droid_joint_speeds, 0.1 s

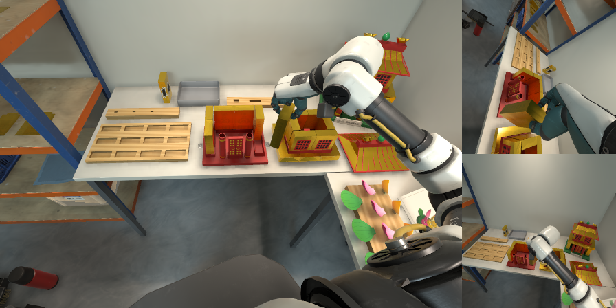R joints 13 64 128 66 -76 -11, 452 -342 286, 18 -19 -97, 74 67 0, 15, tips 15 25 124, 15 65 125, 6 44 66, -10 42 59, -22 41 53. Torso joints 339. Base. Camera 81 -33 693, 56 -23 -79, -36 -93 1

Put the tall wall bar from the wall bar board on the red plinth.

[0.29, -0.80, -0.42, -0.23, -0.50, -0.90, 1.00, 0.000, 0.000, 0.000, 0.000, 0.000, 0.000, 0.000, 0.000, 0.000, 0.000, 0.000, 0.000, 0.000, 0.000, 0.000, 0.000, 0.000, 0.000, 0.00]
